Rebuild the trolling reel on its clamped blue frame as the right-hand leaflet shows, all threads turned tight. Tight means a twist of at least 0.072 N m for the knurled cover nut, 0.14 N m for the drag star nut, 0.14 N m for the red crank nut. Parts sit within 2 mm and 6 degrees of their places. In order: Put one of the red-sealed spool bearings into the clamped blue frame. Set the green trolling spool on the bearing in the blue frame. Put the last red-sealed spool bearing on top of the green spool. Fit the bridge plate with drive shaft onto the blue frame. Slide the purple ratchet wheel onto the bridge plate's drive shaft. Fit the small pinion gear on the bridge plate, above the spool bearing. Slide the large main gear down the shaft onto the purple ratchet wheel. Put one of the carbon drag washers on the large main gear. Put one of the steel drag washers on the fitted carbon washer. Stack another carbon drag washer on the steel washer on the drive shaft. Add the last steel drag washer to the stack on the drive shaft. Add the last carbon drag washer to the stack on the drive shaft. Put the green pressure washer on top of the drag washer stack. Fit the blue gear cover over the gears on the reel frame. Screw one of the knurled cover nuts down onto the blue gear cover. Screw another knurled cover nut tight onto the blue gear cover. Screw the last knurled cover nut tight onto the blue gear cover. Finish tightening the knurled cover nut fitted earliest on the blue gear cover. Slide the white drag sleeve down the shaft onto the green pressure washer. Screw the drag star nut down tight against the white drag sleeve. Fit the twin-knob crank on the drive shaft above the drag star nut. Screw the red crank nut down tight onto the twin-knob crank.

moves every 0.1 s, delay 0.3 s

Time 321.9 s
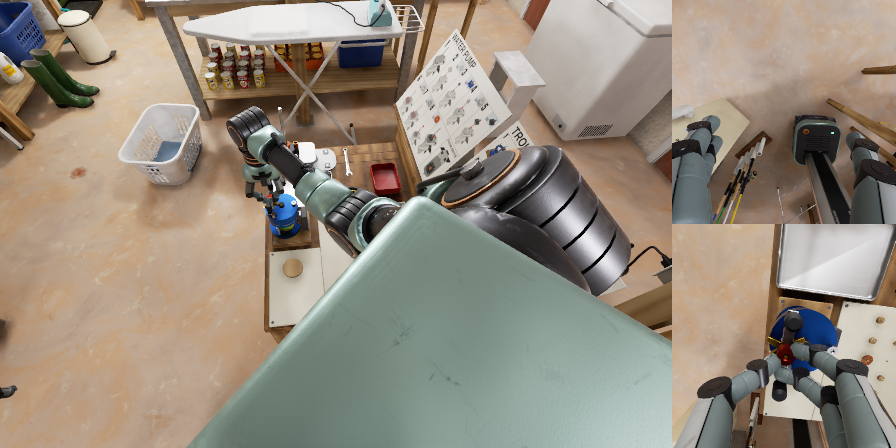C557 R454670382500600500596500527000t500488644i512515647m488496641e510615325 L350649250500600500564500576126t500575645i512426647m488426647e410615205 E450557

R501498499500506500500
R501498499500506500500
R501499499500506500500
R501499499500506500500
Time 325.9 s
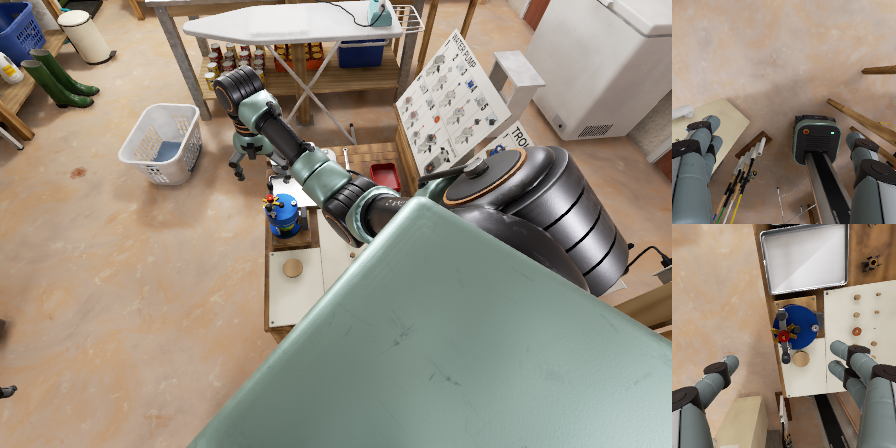C557 R455649384500600500600500502095t500443645i512556646m488555647e509612329 L350649250500600500564500576126t500575645i512426647m488426647e410615205 E450557

hold
hold
hold
hold
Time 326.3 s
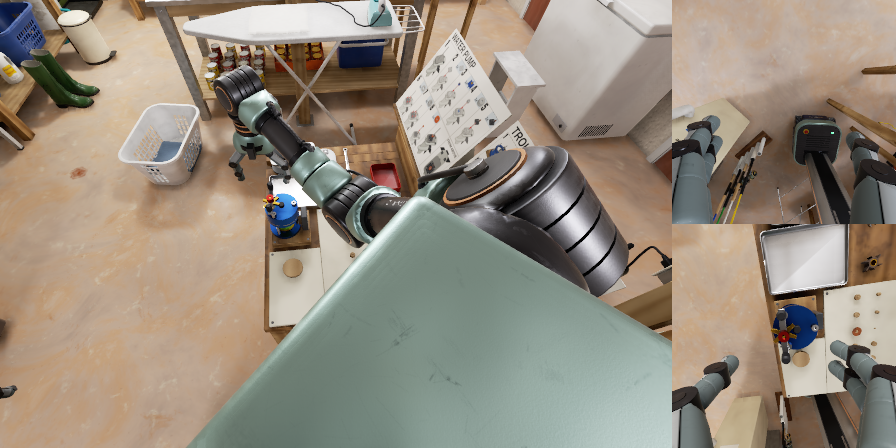C557 R455649384500600500600500502095t500443645i512556646m488555647e509612329 L350649250500600500564500576126t500575645i512426647m488426647e410615205 E450557

done
